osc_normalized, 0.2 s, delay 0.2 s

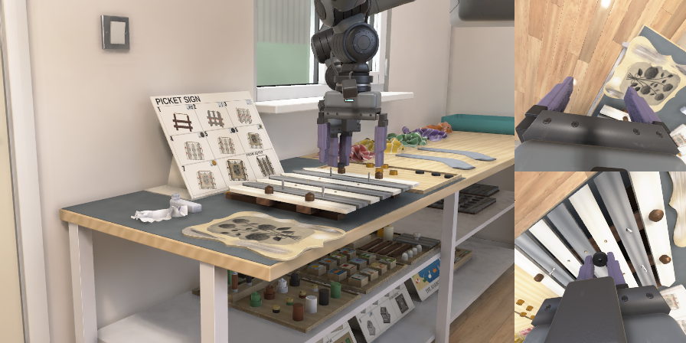R 335 -35 116, 0 -1 -100, 70 71 0, 27. L 278 306 182, 0 0 -100, 98 -18 0, 94. Base. Camera 195 1368 354, 24 -95 -19, -97 -24 0

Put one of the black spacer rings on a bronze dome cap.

[0.052, 0.113, -0.053, -0.007, -0.001, 0.031, 0.69, 0.000, 0.000, 0.000, 0.000, 0.000, 0.000, -1.00, 0.000, 0.000, 0.000]
